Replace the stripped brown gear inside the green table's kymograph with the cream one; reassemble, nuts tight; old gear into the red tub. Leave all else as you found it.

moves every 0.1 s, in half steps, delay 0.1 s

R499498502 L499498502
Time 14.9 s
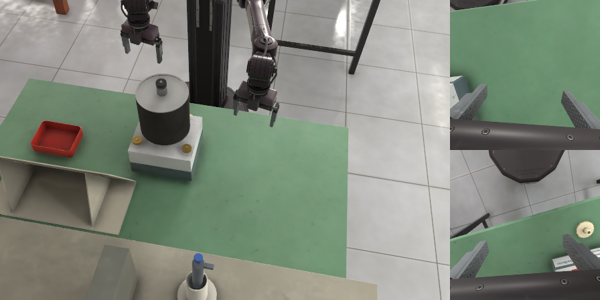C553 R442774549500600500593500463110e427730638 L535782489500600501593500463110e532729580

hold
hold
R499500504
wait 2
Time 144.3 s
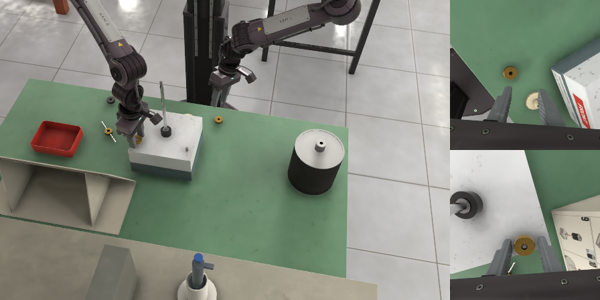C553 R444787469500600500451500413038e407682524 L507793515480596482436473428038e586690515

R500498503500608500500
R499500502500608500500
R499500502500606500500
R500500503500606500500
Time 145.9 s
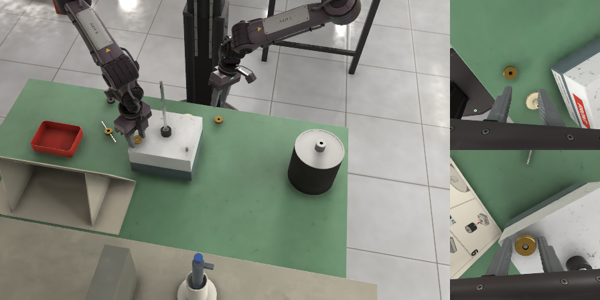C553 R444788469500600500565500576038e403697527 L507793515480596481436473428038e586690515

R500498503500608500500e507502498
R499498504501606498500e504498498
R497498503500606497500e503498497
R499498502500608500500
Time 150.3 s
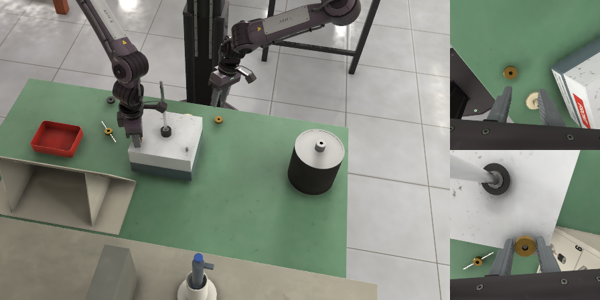C553 R444787469500600500514500401038e410676523 L507793515480596481436473428038e587691515

hold
hold
hold
hold
R497498503
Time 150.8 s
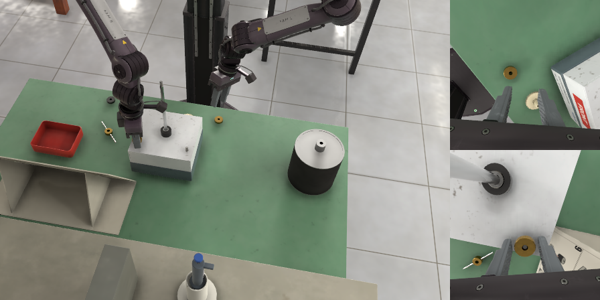C553 R444787469500600500514500401038e410676523 L507793515480596481436473428038e587690515

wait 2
R497500503
hold
R497498503500506500500
R499498502500544500500
R499498502500586500500
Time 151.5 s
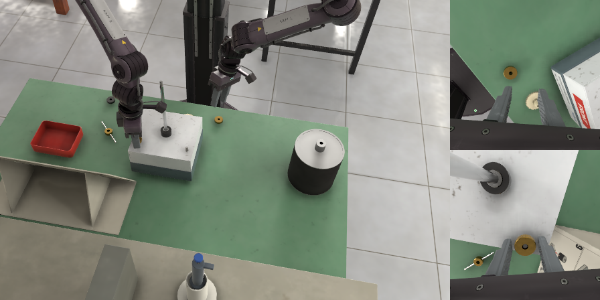C553 R444787469500600500499500400038e409678523 L507793515480596481436473428038e586690515

R499500502500602500500
R499500504500604500500
R497498503499604502500
R499498502499604502500
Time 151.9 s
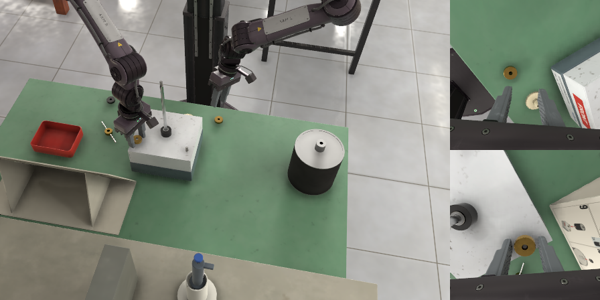C553 R444787469500600500435500424038e406683524 L507793515480596482436473428038e586690515

R499498504500604500500
R499498504498604499500
R499500502498606499500
R497500503500604500500
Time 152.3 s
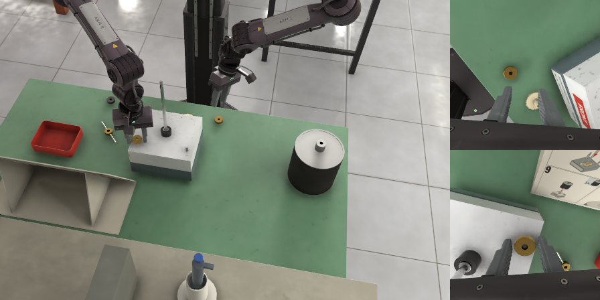C553 R444787469500600499400500495038e404689525 L507793515480596481436473428038e586690515

R497498503500604500500
R500498503500604500500
R500500503500606500500
R500498503500604500500
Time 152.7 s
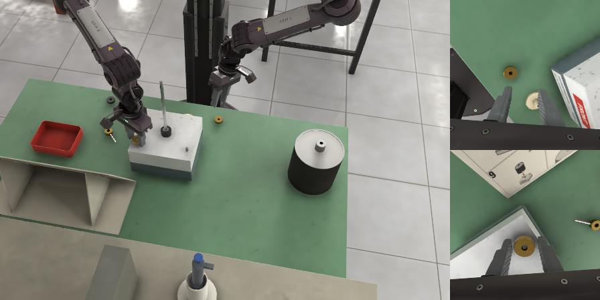C553 R444787469500600500428500570038e403694526 L507793515480596481436473428038e586690515

R499498504500604500500e508504499
R499500504500604500500
R502498501500604500500e508500499
R500500503500606500500e507500498
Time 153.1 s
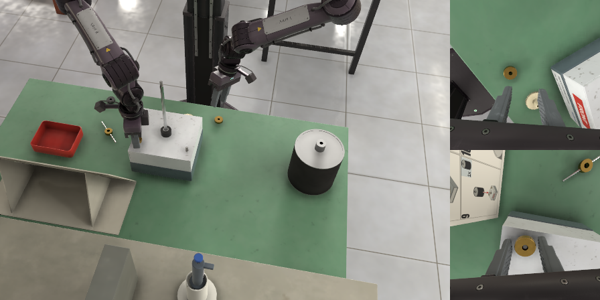C553 R444788469500600500501500600038e403697527 L507793515480596481436473428038e586690515

R499496502498606499500e504496495
R497498503500604500500
R497498503500604500500e508502497
R499500504500604500500e505494497
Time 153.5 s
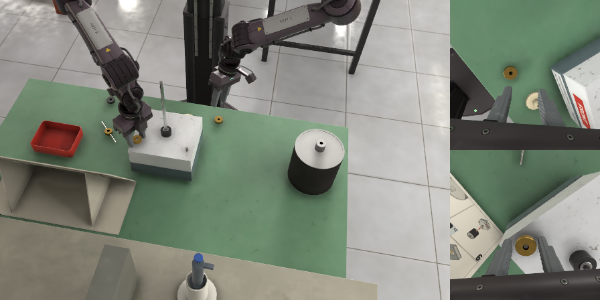C553 R444787469500600500573500568038e403697527 L507793515480596481436473428038e586690515

R499498502498604499500e505500497
R500498503498598499500e504502498
R499498504500560500500
R499498504500520500500
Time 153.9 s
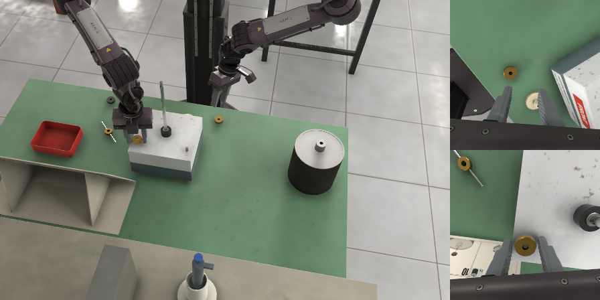C553 R444787469500600500600500501038e403697527 L507793515480596481436473428038e586690515

R500498503
R499498502500500500478
hold
hold
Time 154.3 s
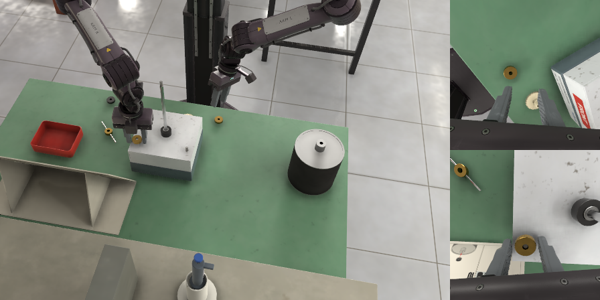C553 R444787469500600500600500496038e403697527 L507793515480596481436473428038e586690515

hold
hold
hold
R497498503500492500500
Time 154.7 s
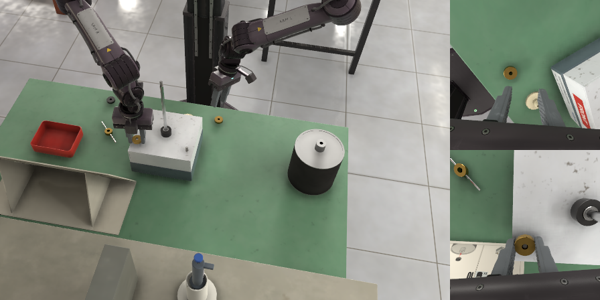C553 R444787469500600500600500497028e403697527 L507793515480596481436473428038e586690515

R497498503500454500500
R497498503500414500500
R497498503500398500500
R497498503500396500500e509474492
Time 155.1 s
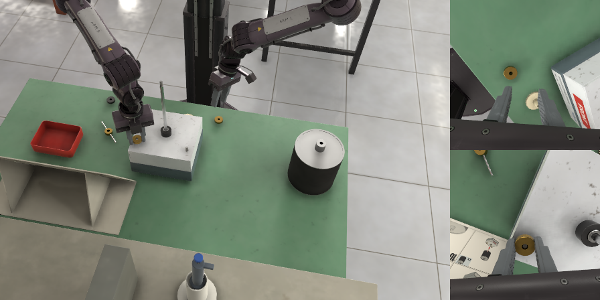C553 R444787469500600500591500541027e403695527 L507793515480596481436473428038e586690515

R497498503500396500500
R497498503500396500500
R497498503500396500500
R497498503500394500500
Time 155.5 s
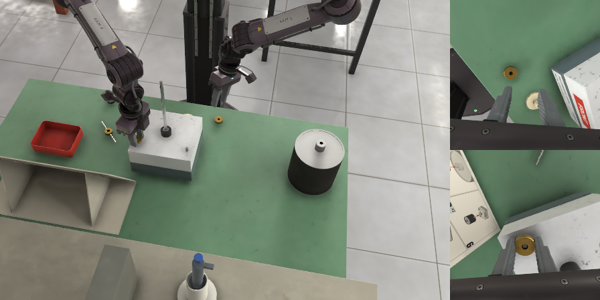C553 R444787469500600500534500594027e404690525 L507793515480596482436473428038e586690515

R497498503500394500500e512470495
R496498502500396500500
R496498502499396502500
R496498502499396502500
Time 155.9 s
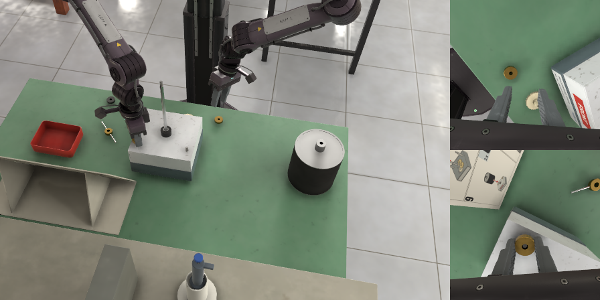C553 R444787469500600500454500589027e406684524 L507793515480596481436473428038e586690515

R496498502500396500500
R496498502500394500500
R496498502499394502500e515488498
R497498500497396500500e506498500
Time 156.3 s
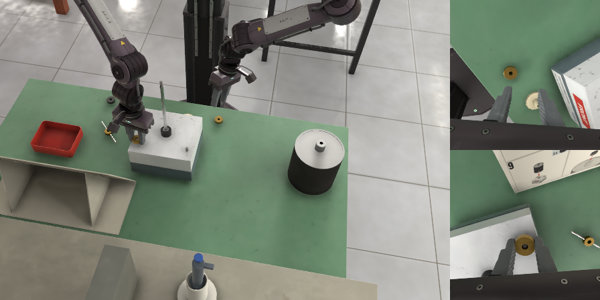C553 R444787469500600500404500528027e408678523 L507793515480596481436473428038e586690515

R497498500498396499500e503504500
R497498500500394500500e505506497
R499498502500396500500e507500495
R499498502498396499500e504498498
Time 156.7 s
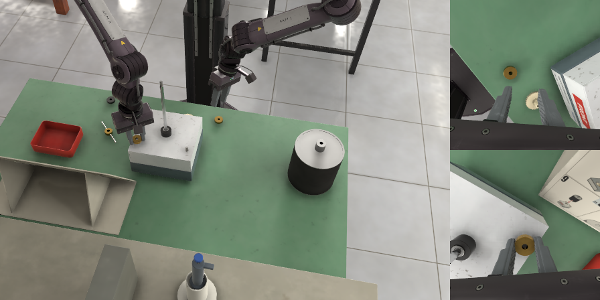C553 R444787469500600501414500449027e409678523 L507793515480596481436473428038e586690515

R499498502498394499500e501502498
R499498502499394502500e507504498
R499498502499396502500e504508498
R500498503500402500500
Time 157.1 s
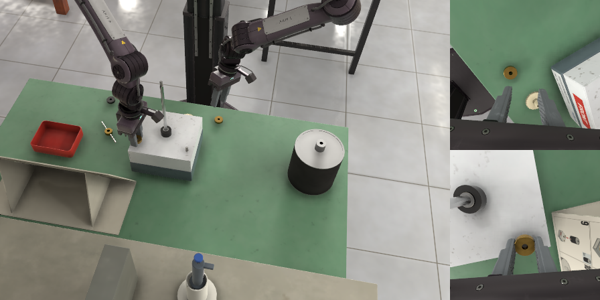C553 R444787469499600500478500402027e409677523 L507793515480596481436473428038e586690515

R499496504501440498500
R500490503
R499492502500498500500
hold
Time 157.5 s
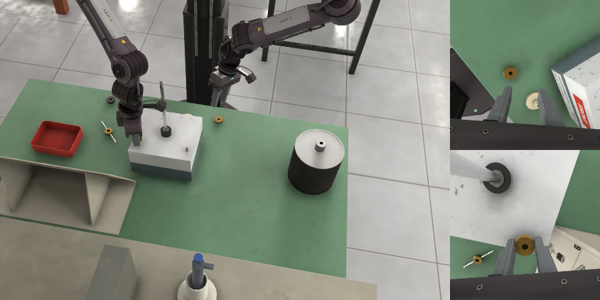C553 R444786469500600500514500401027e409676523 L507793515480596482436473428038e586690515

hold
R497474503 L493494496494508500514
R495452503 L485488493490518502500
R477456502498504499500 L481482489486526501500
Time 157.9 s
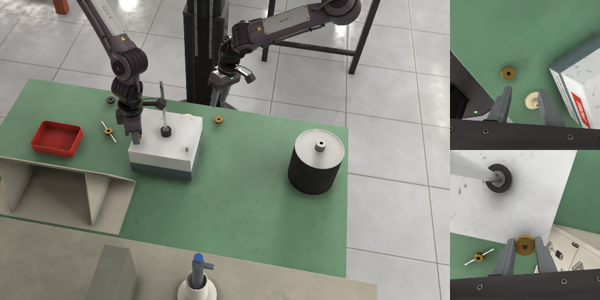C553 R444782469500600500514500401027e409674523 L506793514479596480433471432038e586690515

R459476504500508500500 L478480486484530500500
R451510526500514500500 L475480483483530501500e494484492
R451544556500516500500 L475482483482530500500e495486490
R463556579500516500500 L475482483482532500500e500496500
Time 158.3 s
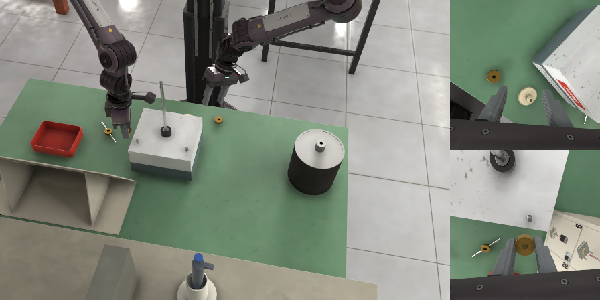C553 R435781473500600500506500400027e402671526 L501789510473593474420464453052e586687514

R475552592500518500500 L475480483482532500500e506508508
R481548595500518500500 L478482483480530499500e502506504
R484548598500516500500e444542534 L478484483480530499500e496498499
R490546597500516500500e445552539 L476486482479530497500
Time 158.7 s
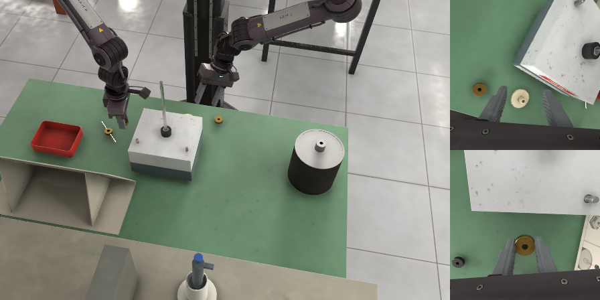C553 R430793493500600500493500400027e389676532 L495785506467589468411459480052e586688514

R493546600501518498500e452552540 L475486481479528497500
R503538600501516498500e462550538 L475486481479528497500
R510534599500516500500 L476486479479528497500e500510503
R513542591500514500500 L477488480477528496500e500514503
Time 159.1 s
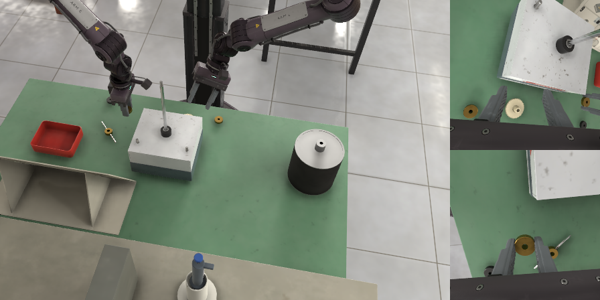C553 R430803515500600500480500402027e378687542 L489782502461584462408461507052e585686513

R514550576500512500500 L479490479477528496500
R507552546 L476492479477528496500
R504548517500502500500 L474492478476526495500e496514499
R502536504 L476492476475524492500e495514496
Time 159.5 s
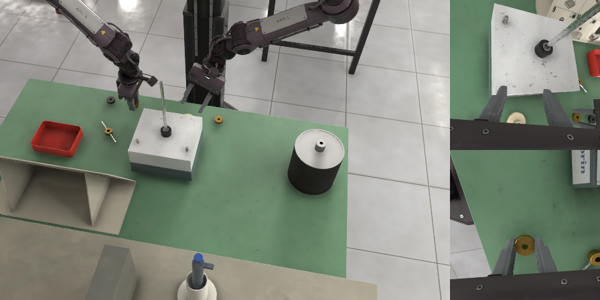C553 R432814528500600500473500404027e377695545 L484780497455578457411467533052e584688513

R500522503e503522505 L476492479477524493500
R499508502 L475490481476526495500e487502491
L476490479474526493500e494512498
L474494478473524492500e487516494
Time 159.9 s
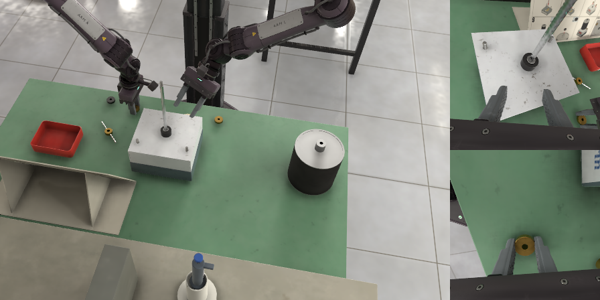C553 R432818528500600500473500404027e378700545 L478778491450571451420483557052e581691511

L473496474474522493500e475508486
L468500472477520493500
R500500503 L465506470480516493500e469512484
L470510474487510497500e477526493
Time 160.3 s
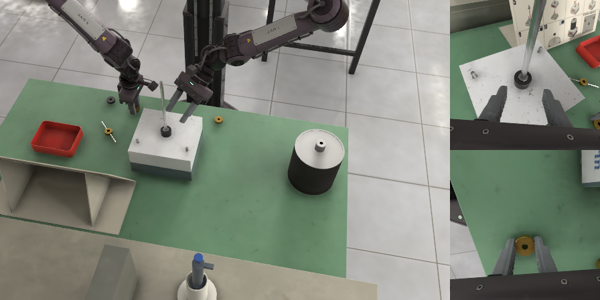C553 R432818528500600500473500404027e378700545 L472778485446566447428497570052e577692509

L480510480496504499500e484522497
L491506489
hold
hold
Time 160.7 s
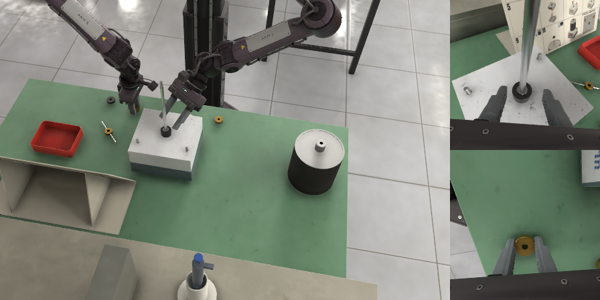C553 R432818528500600500473500404027e378700545 L468780481445565447430500572052e573696508

hold
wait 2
L503498503
hold
hold
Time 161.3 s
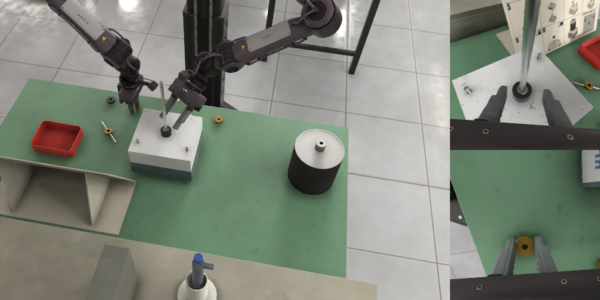C553 R432818528500600500473500404027e378700545 L468780481445565447430500572052e574696508

L500500503
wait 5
L497508495
L495516488499498502500
L492520485
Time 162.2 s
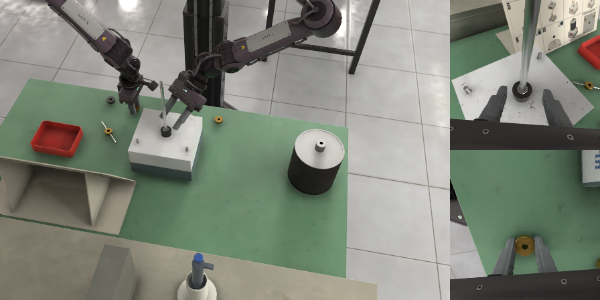C553 R432818528500600500473500404027e378700545 L468781481445565447430500572052e573696508

L491520486
L491514489
L494510495
L497504500
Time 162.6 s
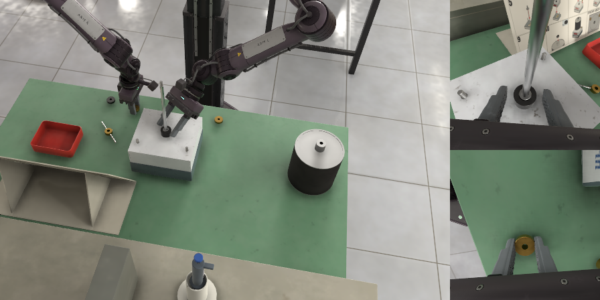C553 R432818528500600500473500404027e378700545 L466786477445564446430500571052e570699507

hold
R500500500500500500511 L502498501500500500460
L502500501500500500460
L502500501500500500460
hold
